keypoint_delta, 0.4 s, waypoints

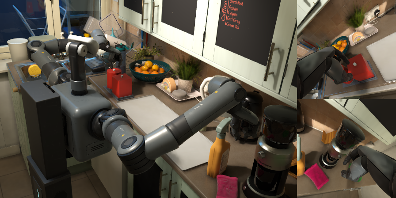R 352 611 937, 0 100 0, 100 0 4, 8, tips 17 29 123, 25 63 125, 6 44 75, -13 41 66. L -179 702 1826, 0 100 0, -73 0 -68, 18, tips 17 -23 124, 26 -70 125, 6 -44 73, -13 -41 65. Base. Camera 1826, 2 45 89, 100 -4 0

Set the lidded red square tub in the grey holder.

R500500500505500500496500500t500500500i500500500m500501500r500500499 L469463484500499497500500497t500500500i500500500m500500501r500500501 B500500500
